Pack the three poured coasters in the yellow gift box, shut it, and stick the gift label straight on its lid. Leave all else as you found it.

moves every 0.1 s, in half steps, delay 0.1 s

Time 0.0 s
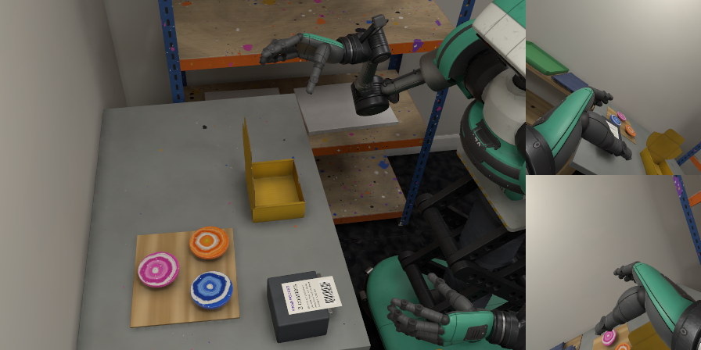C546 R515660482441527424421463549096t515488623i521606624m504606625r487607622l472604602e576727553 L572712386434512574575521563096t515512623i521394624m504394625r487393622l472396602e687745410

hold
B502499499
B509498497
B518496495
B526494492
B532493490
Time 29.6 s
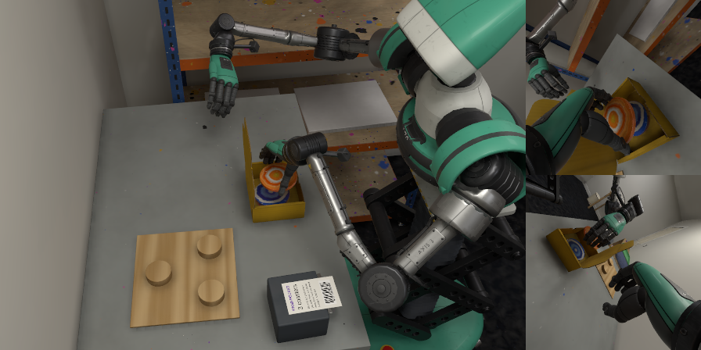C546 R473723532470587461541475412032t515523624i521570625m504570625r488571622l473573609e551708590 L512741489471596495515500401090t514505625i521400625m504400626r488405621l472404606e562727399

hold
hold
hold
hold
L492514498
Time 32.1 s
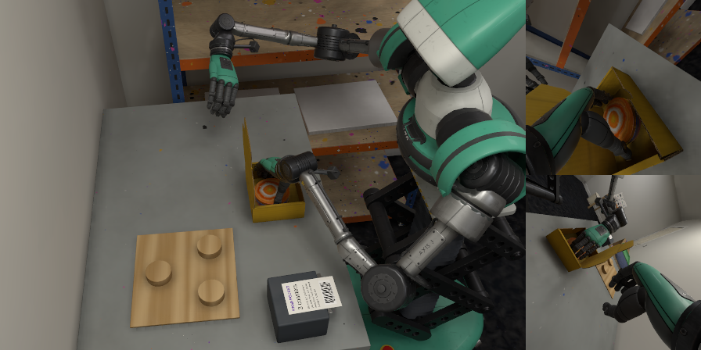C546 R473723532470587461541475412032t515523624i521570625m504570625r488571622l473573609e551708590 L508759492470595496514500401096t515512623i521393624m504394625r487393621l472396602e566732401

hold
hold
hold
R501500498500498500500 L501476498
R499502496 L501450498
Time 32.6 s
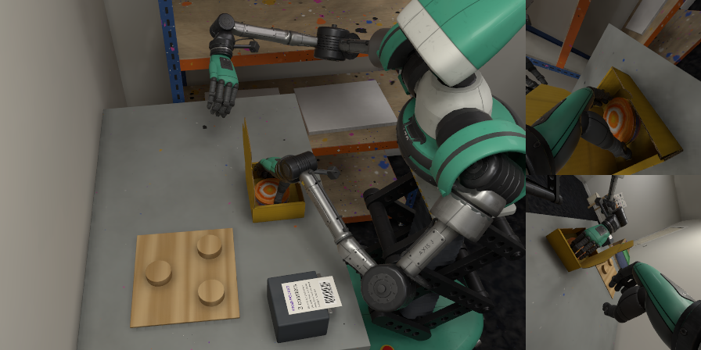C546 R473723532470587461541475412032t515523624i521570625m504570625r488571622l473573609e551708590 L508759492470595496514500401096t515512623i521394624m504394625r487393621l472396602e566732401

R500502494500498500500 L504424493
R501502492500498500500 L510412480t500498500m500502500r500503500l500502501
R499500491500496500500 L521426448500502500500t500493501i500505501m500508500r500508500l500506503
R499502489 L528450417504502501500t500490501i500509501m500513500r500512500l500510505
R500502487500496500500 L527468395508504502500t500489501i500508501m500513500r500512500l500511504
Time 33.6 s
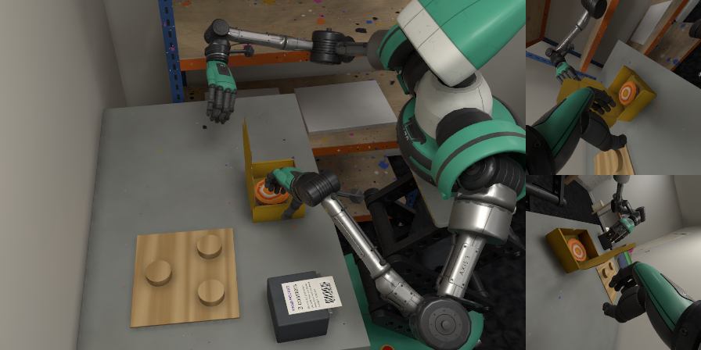C546 R472725526473587459547475416032t515523624i521570625m504570625r488571622l473573609e547709586 L514734456464593508507511401055t515488624i521417625m504420625r487419622l473421609e583720374

R499502491500496500500 L465478392512508508500t500491500i500511500m500505500r500505500l500504500
R499502491500496500500 L455478396512508508500t500498500i500505500m500504500r500504500l500502500
R498502493 L449478402510508507500t500497500i500502500
R498502493500498500500 L449480410508508507500i500501500
R500502494500498500500 L457484430506506506500t501491498i500504499m500502499
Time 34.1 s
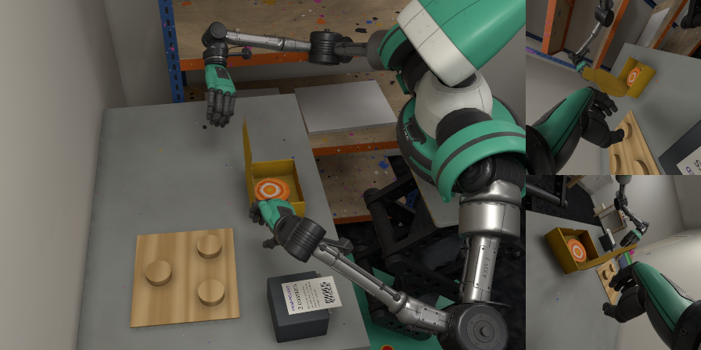C546 R472726524474587459550475417032t515523624i521570625m504570625r488571622l473573609e545709585 L503727430459589521498522402034t515479624i521429625m504429625r487429622l473427609e593714366

R500502494500498500500 L470488450505504504500t500498500i500500501m500501500
L484494476t500501500i500499500m500499500
hold
hold
L502500501
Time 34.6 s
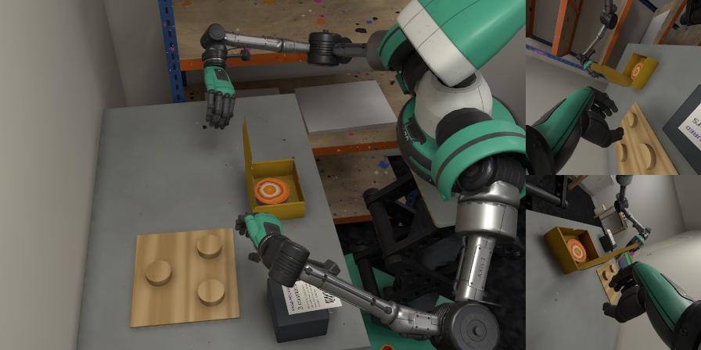C546 R472726522474587458551475417032t515523624i521570625m504570625r488571622l473573609e545709584 L498725421458587525495525403032t515476624i521430625m504429625r487429622l473427609e590714367

B499500499
B491498495
B477494488
B461490480
B452488475
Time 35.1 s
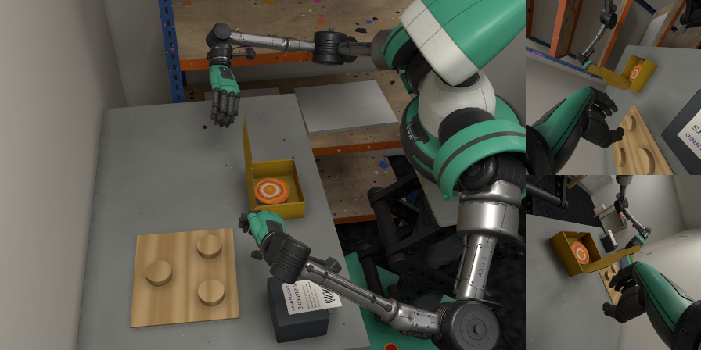C546 R477727527474588459549475416032t515523624i521570625m504570625r488571622l473573609e550709586 L501726425459587526493525404032t515477624i521429625m504429625r487429622l473427609e592714369

B450488474
B456489477
B469492483
R491504495 B486497492
hold
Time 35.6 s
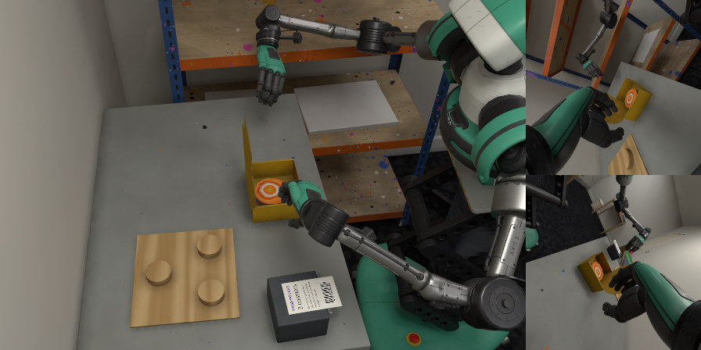C546 R504725547469587461542476413032t515523624i521570625m504570625r488571622l473573609e581709600 L520724443460587529485524404032t515477624i521429625m504429625r487429622l473427609e605714380

hold
hold
hold
hold
hold
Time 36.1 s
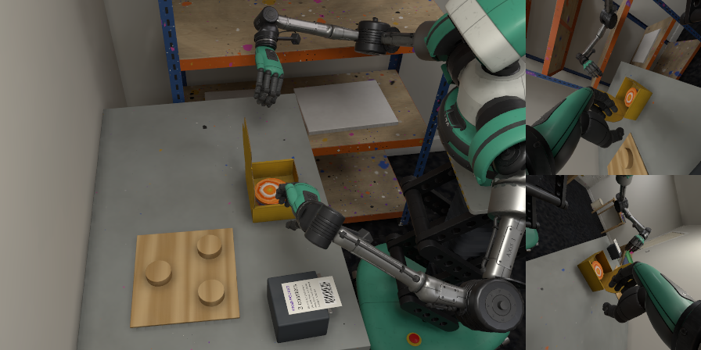C546 R503726546470587461542475413032t515523624i521570625m504570625r488571622l473573609e582709600 L519725443460587529485525404032t515477624i521429625m504429625r487429622l473427609e605714380

hold
hold
hold
R502498501
R499498497501498503500 L499498502499502502500
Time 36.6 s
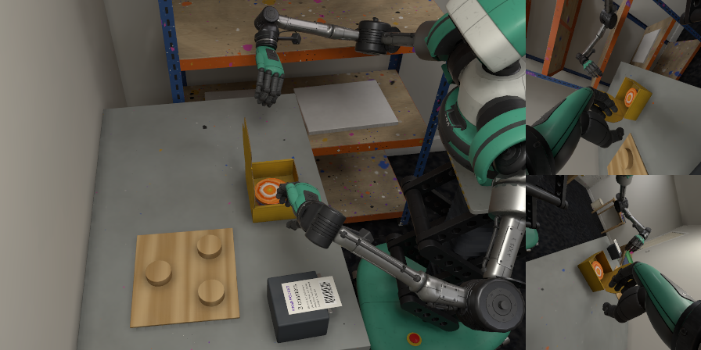C546 R503726546470587461542475413032t515523624i521570625m504570625r488571622l473573609e582709600 L519725443460587529485525404032t515477624i521429625m504429625r487429622l473427609e605714380

R495500490503492505500 L492500506497508503500
R490500480504484508500 L486502512494516506500
R484500470505478512500 L479500519491522510500
R482500465506474514500 L475500519489526513500
R482500465508470515500 L472500521488530513500
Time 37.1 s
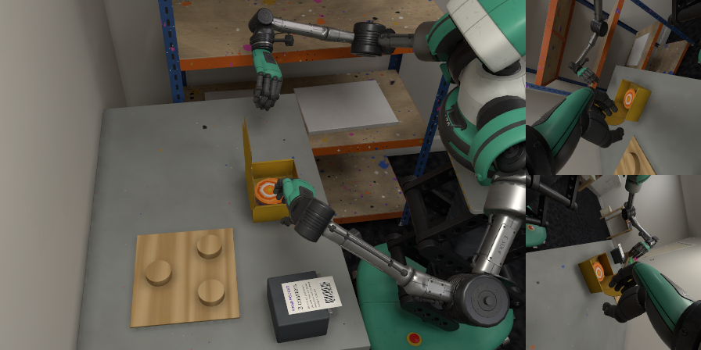C546 R500726542469586460554481418032t515523624i521570625m504570625r488571622l473573609e578708596 L515725445459586530472519406032t515477624i521429625m504429625r487429622l473427609e599715383

R480500462508470515500 L472500523488530513500
R480500462507470517500 L472500523488530513500
R480500462507470517500 L474500523488530513500
R480498462507470517500 L474500521487530515500
R480500462507470517500 L474500521489530515500
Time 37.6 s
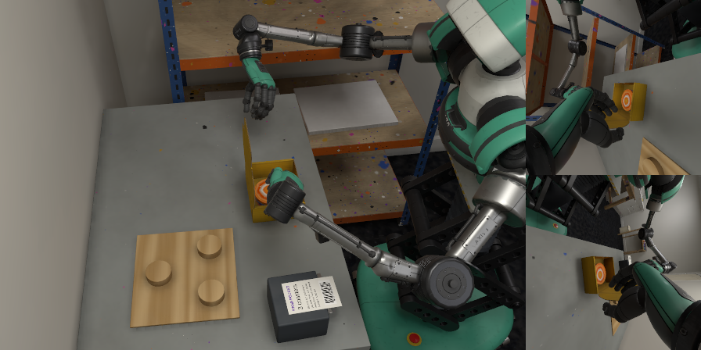C546 R495726532468584457577496436032t515523624i521570625m504570625r488571622l473573609e568704584 L508726451458585532445504417032t515477624i521429625m504429625r487429622l473427609e586714392

R480500462509470518500 L472500523489528513500
R482502459508474515500 L473502527489526513500
R486506452507478513500 L473506538490522512500
R492510445504486508500 L477510547494516506500
R499512443501494504500 L481512553497508503500
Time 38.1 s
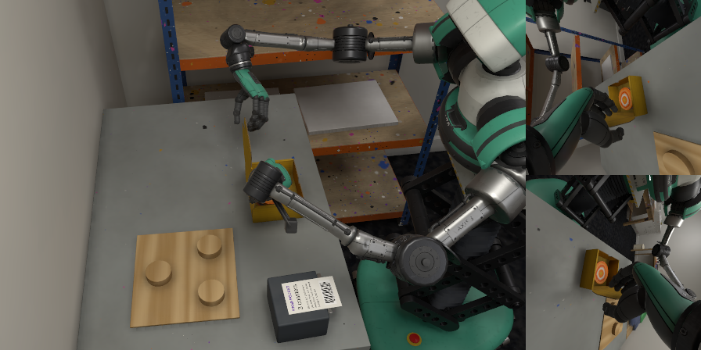C546 R490727520468583454589510456032t515523624i521570625m504570625r488571622l473573609e560698571 L501727459456583535427490432032t515477624i521429625m504429625r487429622l473427609e576710402

R502512453498502499500 L490512545500498500500
R504506474495512494500 L498504527506486495500
R505498491493520489500 L503498509511478491500
R506494500490526484500 L505494504516474490500
R507494498488528484500e514520528 L505496504516472488500
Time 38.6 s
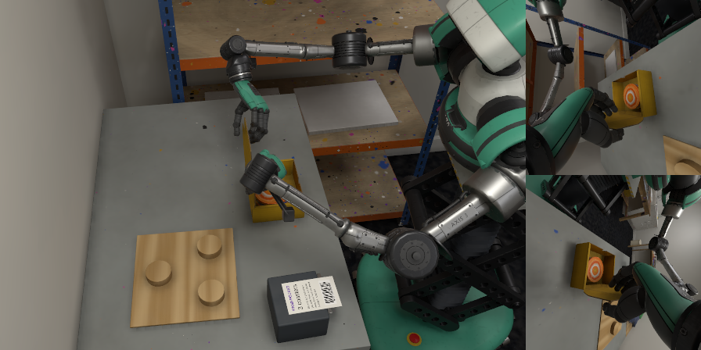C546 R491729512468583454585505448032t515523624i521570625m504570625r488571622l473573609e560700567 L499728467456583535433496426033t515477624i521429625m504429625r487429622l473427609e573711407

R507496498488530484500 L505496504516470488500
R508494496486530483500 L505494506516470488500
R506492495486530483500 L506494506516470488500e523516480
R508494494488530484500 L508494509517470486500
R511494491488530484500t500501500l498498499 L511492512517470486500i500499500r500501500l500501500
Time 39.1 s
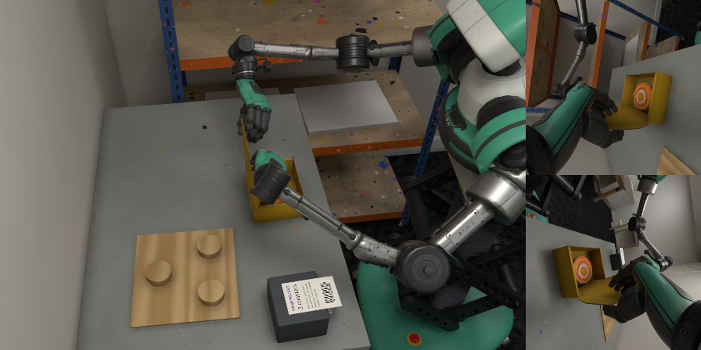C546 R492728511468583454568486428032t515523624i521570625m504570625r488571622l474574609e564706574 L500727469456583534456514411033t515477624i521429625m504429625r487429622l473427609e579716403

R516494488488530486500 L514492517516472490500t501495499i500501500m500501500r500504500
R524494484488526490500l497499500 L518494523514476494500t501493499i500502500r500504500
R529496482491518495500l497499500 L521498528509484499500t501491499i500503500
R531500476494510500500t501504500 L521500532505490504500t501491499m500501500
R526502477496504505500t500505500l498500500 L518502531503496505500t499500500i500499500m500499500r500496500l500499500
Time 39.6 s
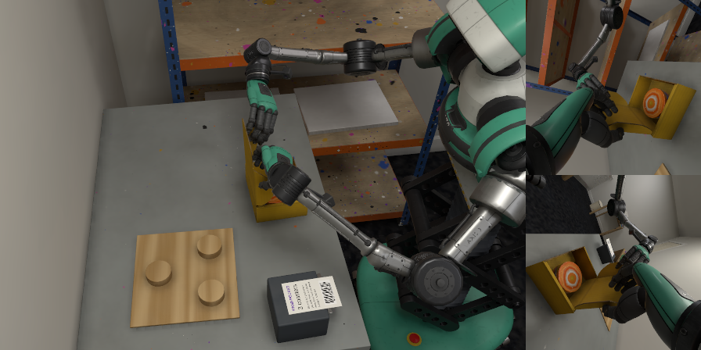C546 R498727507465582454549474417035t515520625i521570625m504570625r488571622l472572609e571714581 L504726474454582534477526406030t516476624i521431625m504430625r488433622l473428609e585721399

R515502486t500506500l500501501 L509500518
Rl501501501 Lt499502500
hold
Rt499505499
L502500501
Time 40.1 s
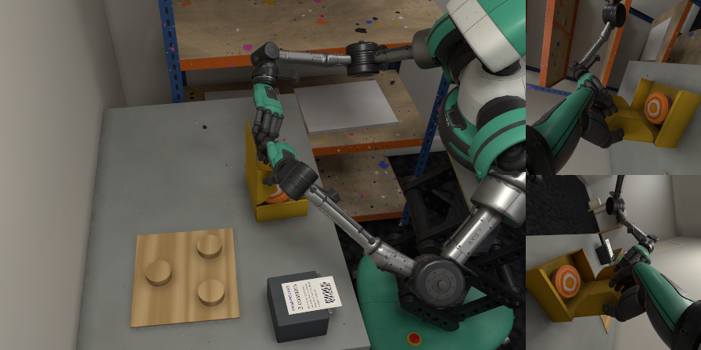C546 R500727505463581454548474416033t515522625i521570625m504570625r488571622l472573610e573717583 L506726477452581534477526406034t515479624i521430625m504429625r487429622l473427609e587723399

Lt499498500
hold
Rt500504499 Lt499497500
R496500507501494498500 L497500491498498499500
R491502516502486494500 L495502482497496497500t500497500
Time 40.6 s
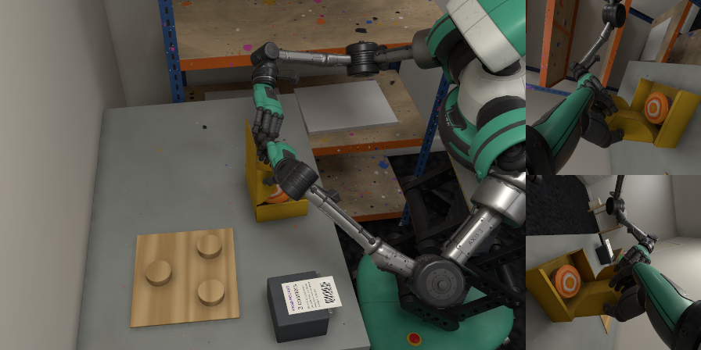C546 R500727505463581453549474417032t515524625i521570625m504570625r488571622l472573610e573717582 L506726477452581534477526406034t515478625i521430625m504429625r487429622l473427609e587723399

R489502522505480497500t500503499 L497502476494502498500t500497500
R490502524507478504500 L504502474491512501500
R501500530505490506500 L526498471497508503500
R514496536499508502500t500499500e523504541 L550496468506496502500t500497500m500501501r500502500l500502500
R524490543494522498500t500497501 L556512482504484493500i500503501m500504501r500504500l500504500
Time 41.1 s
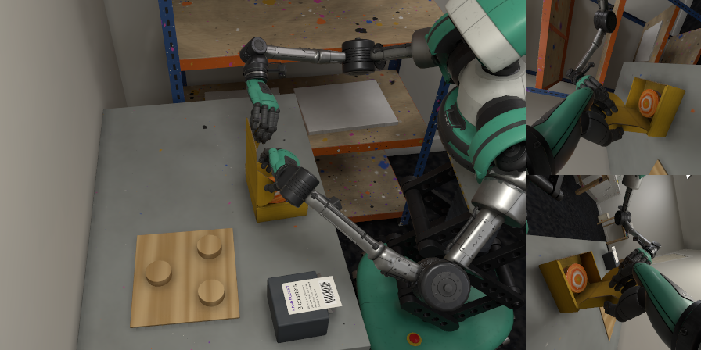C546 R499728511469582452559477422028t515527624i521570625m504570625r488571622l472573610e570713580 L508727470453582533475523406030t515475625i521430625m504429625r487429622l473427609e588722396

R526482544489532494500 L544534506499478485500m500504500
R513472544485538489500 L532550525492474479500t501496499i500501500m500501499
R497464541483542482500t500499500 L526556529491474476500t501500500i500502500m500501500
R492456539482546477500 L524556529491474476500t500501500i500501500m500501500
R490454537480548477500 L525554527492476479500
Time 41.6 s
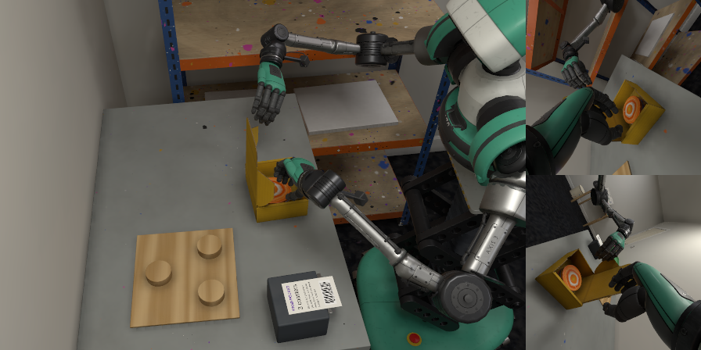C546 R502721523462580454528463412032t515523624i521570625m504570625r488571622l472573610e581717594 L519738472460590520499521402024t515472624i521433626m504433625r488433622l473431609e598724390

R490462526479548479500 L522544524493480481500
R487476508479548479500 L515532517494484486500
R483488493480548477500e522494522 L508518509
R480492483480548477500
R481496479480550477500 L500500500500500500500
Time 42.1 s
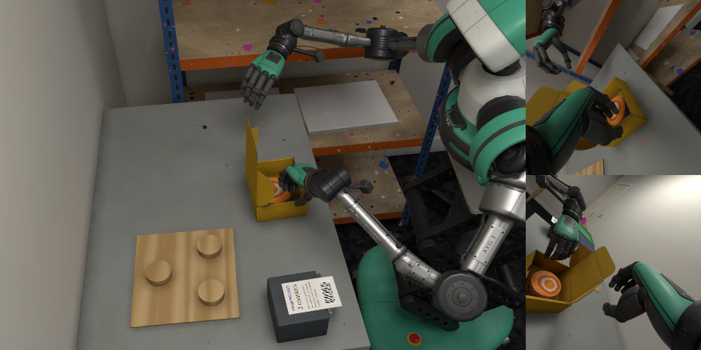C546 R498714526459581457480447418032t515523624i521570625m504570625r488571622l472573610e589716602 L523747476470595510515515402024t515473624i521433626m504433625r488433622l473431609e598726392

R482496477480550477500
R482496477479548479500 L500498500
R482496477479548479500
R482498477480548477500
R482496477480548477500
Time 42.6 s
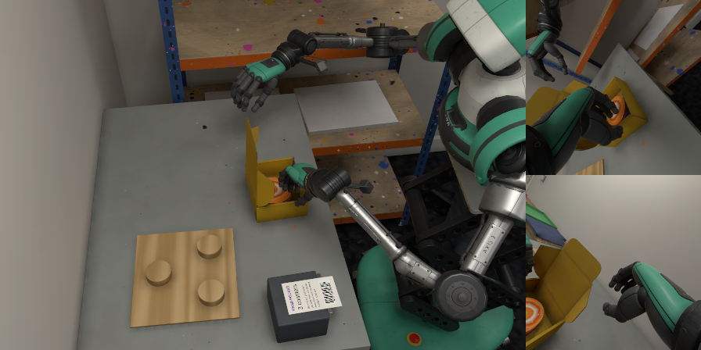C546 R493713520458582461437443447032t515523624i521570625m504570625r488571622l472573610e590715603 L523747476470595510515515402025t515473624i521433626m504433625r488433622l473431609e598726393

R483496482483544480500
R484496484486538485500
R488498490489530488500
R492498493492522491500
R497498497495512494500
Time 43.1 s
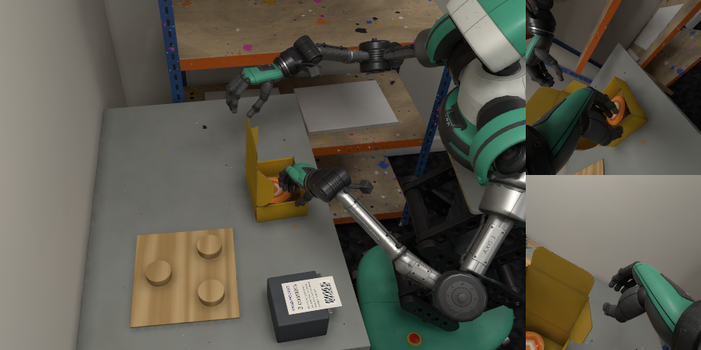C546 R489712516458583464417449479032t515523624i521570625m504570625r488571622l472573610e584721593 L523747476470595510515515402025t515473624i521433626m504433625r488433622l473431609e598726393

hold
hold
R504500487499500502500 L498512499t500499500i500503500m500502500r500502500l500501500
R507500473 L496524501t500498500i500502500m500501500r500504500l500504500
R509502457499500504500 L494530500t501493499i500505499m500502500
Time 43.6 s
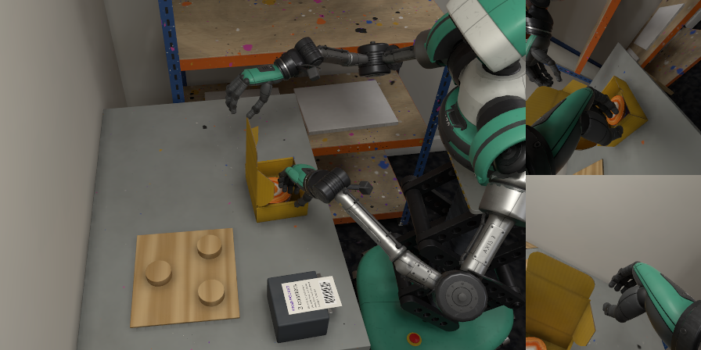C546 R489712514458583464415450483032t515523624i521570625m504570625r488571622l472573610e583723591 L523748476470595510515515402023t515472624i521435626m504434625r488434622l473432609e598726393

R512502449501500504500 L494528500t500496500i500505500m500505500r500504500l499504500
R516504442501502504500 L496518499t500496500i500505500r500505500l499505500
R515504440498502506500t500501500i500499500r500499500l500499500 Lt499502500i500505500m500505500r500505500l500505500
R511516447498500508500m500499500 Li500506500m500505500r500505500l500505500
R502526461500500506500 Li500506500m500505500r500505500l500505500
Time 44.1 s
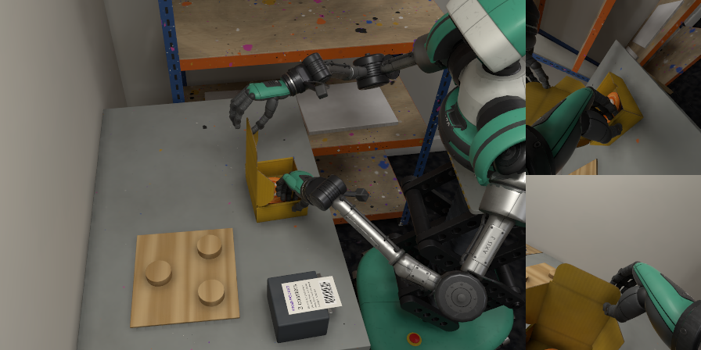C546 R492713500454581464418446484031t515524624i521570625m504570625r488570622l472572610e581727582 L522753476470595510515515402012t515469624i521442626m504441625r488442622l472439609e599728393

R497530476500500506500 Li500506500m500505500r500505500l500505500
R496528486498500506500t500503500i500497500m500497500r500497500l500497500 Lm500505500r500505500l500505500
R496518492497500510500t500505500i500495500m500495500r500495500l500495500 Lt500499500i500502499m500501500l500504500
R493506496496500513500t500505500i500495500m500495500r500495500l500495500 Lt501494499i500504498m500500499r500505500l500505500
R490502497495500522500t500502500i500499500m500500499r500495500l500495500 Lt501488497i499507497m500501498r500502499
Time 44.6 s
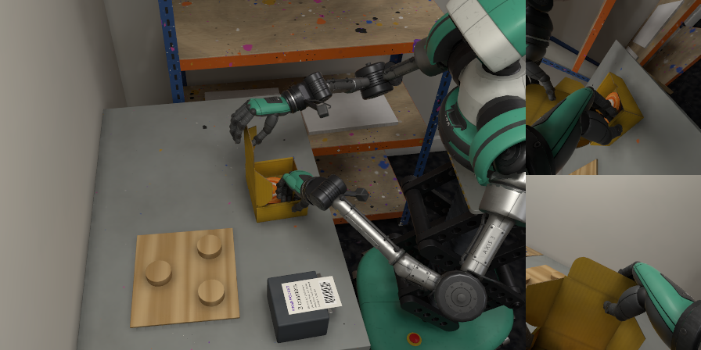C546 R491719495448577463422440485024t515527624i521566626m504566625r488566622l472568610e583732578 L522753476470595510515515402007t515469624i521448626m504447625r487448622l472447609e599728393

R488504498495500528500t501508498i500497499m500500499 Lt502484495i499509496m500503498r501504498
R486504498494500534500t501511497i500496498m500500499 Lr501504498
R486504498493500536500t500506498i500498499r500499500 Li499510496m500503499l500502500
R486504498493502536500t500506499i500498500m500499500r500498500l500498500
R486506498493502536500 Lt501486496m501503499l500501500
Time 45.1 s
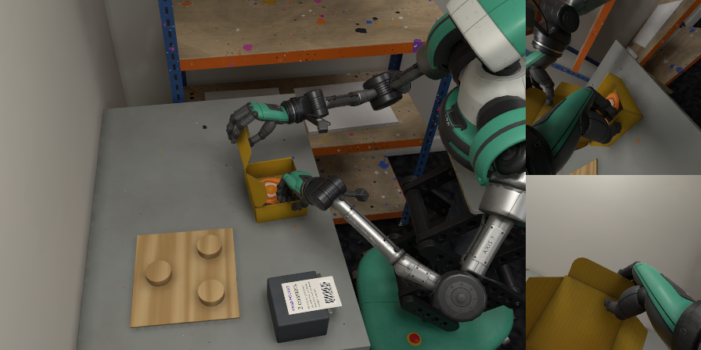C546 R487719494430559460440421488018t516531623i521563624m504565624r488562622l472564610e590739575 L522753476470595510515515402002t515466623i520449625m504448624r487449622l472451609e599728393

R488508498493500536500t500505499i500497500 Li500511496
R488508498493500536500t500507498i500496499m500498500r500498500l500498500
R490510499494500534500t500507498i500496499m500497500
R492512499494500532500t500507498i500496499
R494510498494500525500t500506498i500496499
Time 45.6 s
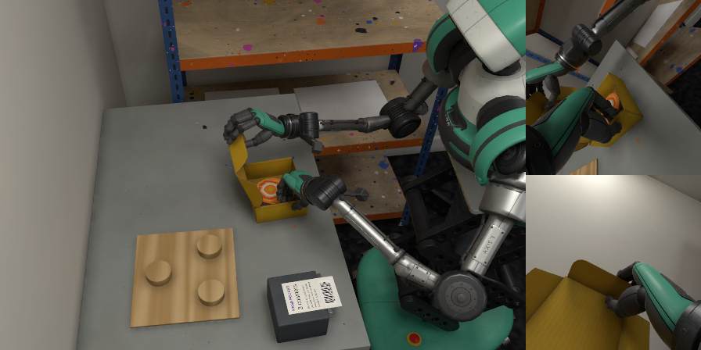C546 R484720494416533457467406493009t516537622i521560624m504562624r488559622l472561610e602750557 L522753476470595510515515402002t515466624i521449626m505448624r487449622l472451609e599728393

R494508498495500517500t500506498i500496499m500498499r500499500l500499500
R496504499497502510500t500505499i499495499
Rt500505499m500498500r500499500l500499500
Ri500495499m500498500r500499500l500499500
R499500502500500500500t500505499i500494499m500497500r500498500l500498500
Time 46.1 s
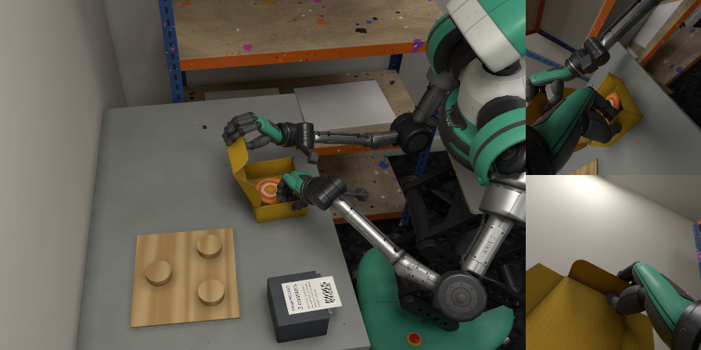C546 R483720493412522457478403496001t516543621i520558624m504560624r488558622l472560610e607751541 L522753476470595510515515402002t515466624i521449626m505448624r487449622l472451609e599728394

Rt500503499r500498500l500498500
Rt500501500i500495499r500498500l500498500
Rt499499500i500496499r500497500l500498500
Rt499499501i500498500m500500501r500498500 Lt501488496i499508497r500503499
R500496500502500494500t500501500i500499500m500500501r500500499l500501500 Lt500495499i500503499m500501500r500501500
R503494499502498486500t500501500i500501500m500501500r500501500 Lt500501500i500499500m500499500r500499500
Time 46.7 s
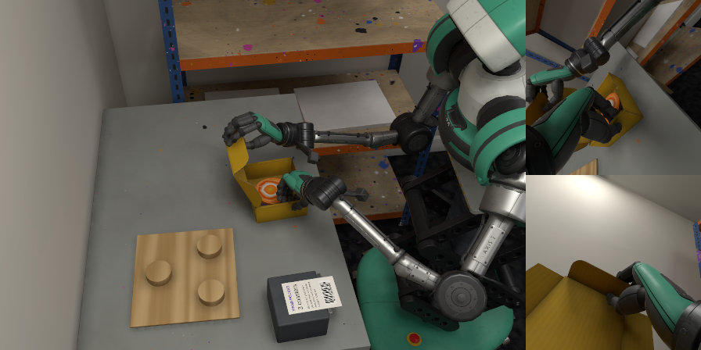C546 R483720493413522457478403496000t516542622i521557625m504557624r487555622l472557610e607751542 L522753476470595510515515402002t515466624i521449626m505448624r487449622l472451609e599728393

R506486500505498477500t500500499m500502499r500502500l500503500 L500498500t500501500i500499500m500499500l500498500
R509482499505498470500t500499499i500502499m500503499r500503500l500503500 Lt500502500i500498500m500498500r500498499l500497500
R509482497506498466500t500498500i500502500m500503500r500504500l500503500 Lt500502500i500498500m500497500r500497500l500497500
R511484497508496463500m500501500r500502500 L500498500t500505500i500492501m500494500r500494500l500495500
R518476502510494463500t500492501i500508500m500507501r500509500l500508500e429420604 L500498500t500510500i500487499m500487500r500484500l499487500
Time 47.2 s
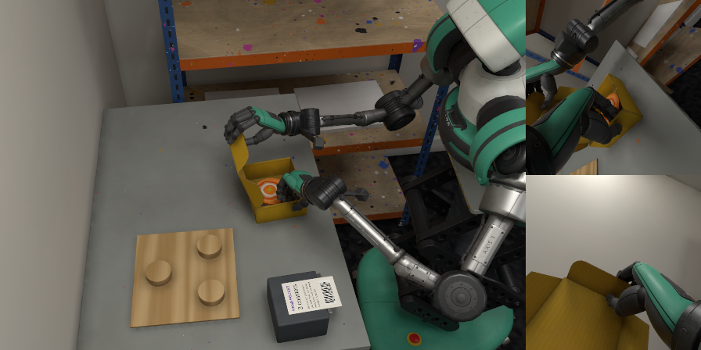C546 R485718493420542457457410491005t516540622i521560625m504560624r487559622l473561610e597746566 L522753476470595510515515402008t515469624i522446626m505446624r487446622l473449609e599728393

R527464507511492466500t500481502i500514500m500513501r500515500l500512500 L500496500t500514500i499483499m500484500r500481500l500477500
R544444514512490468500t500471501i500517500m500517501r500519500l500517500 L506480495t500516500i499483499m500486500r500480500l499478500
R560430523513484471500t499479501i500514501m500514501r500514500l500513500 L510460488501498498500t500513500i500484500m500485501r501486500l500483500
R552450548516476476500t499490500r500508499l500510499 L511450472504494495500t500507500i500490500l501491500
R533482575515470480500t500499501i500503500 L510452455509488492500t500501500l501494500
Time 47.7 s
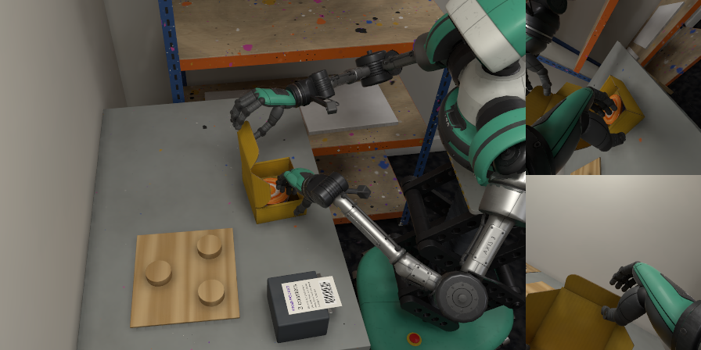C546 R495709496440568457434428479050t515513624i521579625m504578625r487579622l473579610e583725589 L523749475470595510516515402049t515488624i521423625m505425625r487421622l472421610e598726392

R515504591512470483500r500501500 L509462440512482489500
R507510590509470486500m500501500l500501500 L507468433515478486500m499499500
R500514586509472486500 L503472430517476485500
R490516579509472486500e524462529 L499474430517476485500e539468464
R481518565509472486500 L491474436517476485500
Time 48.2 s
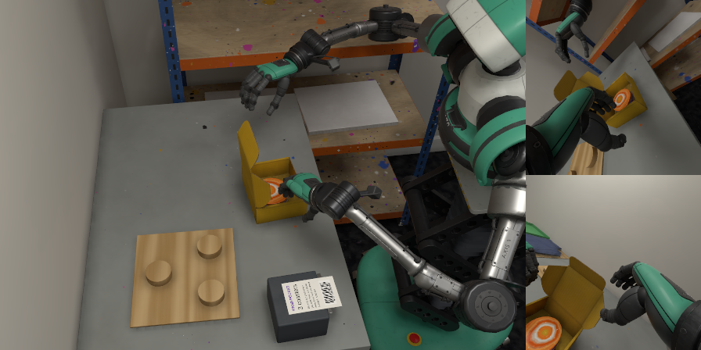C546 R501710517464581453432443454055t515512625i521582625m504582626r487582622l473584609e592701611 L525739460478596517534524409055t515489624i521418625m504418625r488418622l473415610e607720383

R471524545509468486500 L471472451517474485500
R457528524509466484500 L448472467518472483500
R441532500509466484500 L425470485520472483500
R430536482511468485500 L410472501520472483500
R429538473511468485500 L403472507517472485500
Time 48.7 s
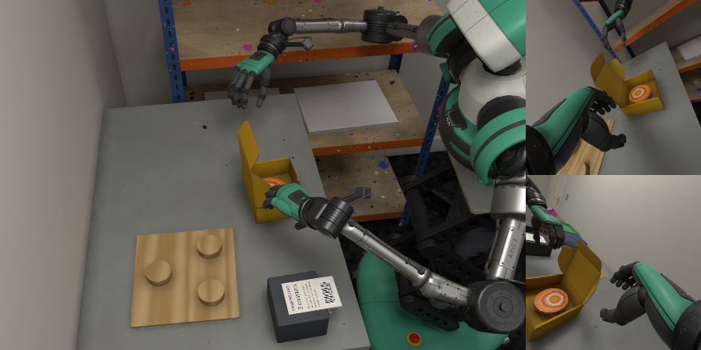C546 R492716528488588453442456432055t515512625i521582625m504582626r487582622l473584609e583703604 L515731449487595529558531425055t515489624i521418625m504418625r488418622l473415610e606718382

R435536473511472487500 L411474510517474485500
R448528479507478490500 L430478509514478490500
R464518487506486494500 L453486508508486494500
R485508495505494497500 L478492503503492497500
hold
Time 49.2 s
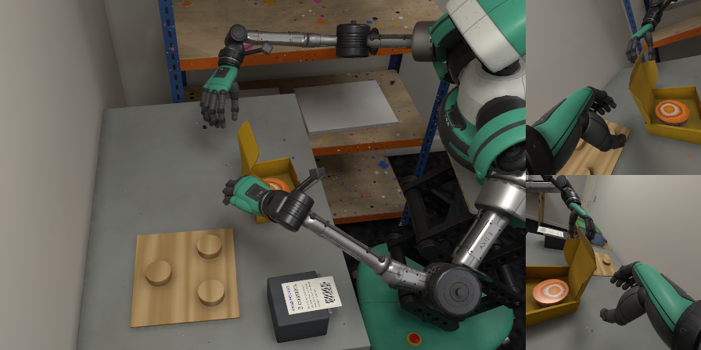C546 R478724522509591459456467417055t515512625i521582625m504582626r487582622l473584609e563698578 L495725452491592539576532443055t515489624i521418625m504418625r488418622l473415610e590718392

L501498503
R499500502
L500500500
hold
hold
